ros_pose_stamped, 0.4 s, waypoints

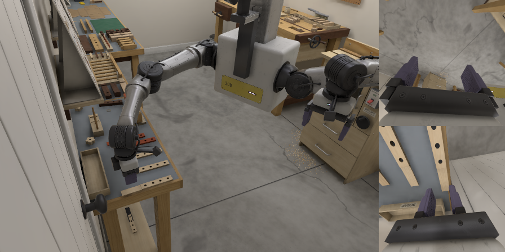R 688 -56 72, -1 1 -100, 41 91 0, 32. L 322 411 316, 0 0 -100, 0 -100 0, 94. Base. Camera 1080 531 784, -62 -52 -59, -65 76 2
right_pose: {position: {x: 0.6876, y: -0.0563, z: 0.0718}, orientation: {x: -0.209, y: -0.978, z: -0.002, w: 0.004}}
right_gripper: {position: 0.0319}
left_pose: {position: {x: 0.3225, y: 0.4107, z: 0.3164}, orientation: {x: -1.000, y: -0.001, z: 0.000, w: 0.001}}
left_gripper: {position: 0.0940}
base: {forward: 0.0000, left: 0.0000, turn_left: 0.000}

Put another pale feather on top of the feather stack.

right_pose: {position: {x: 0.6959, y: -0.0528, z: 0.0647}, orientation: {x: -0.209, y: -0.978, z: -0.001, w: 0.000}}
right_gripper: {position: 0.0329}
left_pose: {position: {x: 0.3223, y: 0.4102, z: 0.3162}, orientation: {x: -1.000, y: -0.001, z: 0.000, w: 0.000}}
base: {forward: 0.0006, left: -0.0011, turn_left: -0.001}
